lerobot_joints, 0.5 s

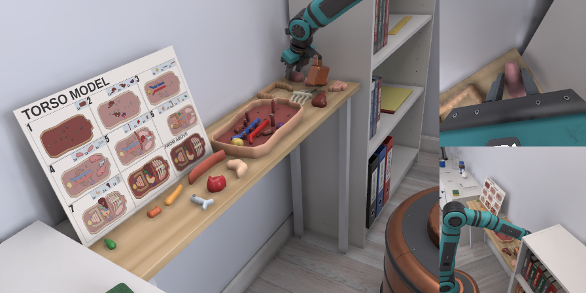R joints 36 7 115 -18 32 -161, 609 -444 773, 26 -40 -88, -68 -72 12, 36. Camera 411 1032 1292, 29 -83 -47, -96 -26 -13
{"j1.pos": 36.0, "j2.pos": 6.6, "j3.pos": 115.4, "j4.pos": -18.3, "j5.pos": 32.4, "j6.pos": -161.0, "grip.pos": 33}

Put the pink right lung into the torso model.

{"j1.pos": 28.6, "j2.pos": 4.4, "j3.pos": 111.0, "j4.pos": -21.3, "j5.pos": 48.8, "j6.pos": -136.6, "grip.pos": 31}
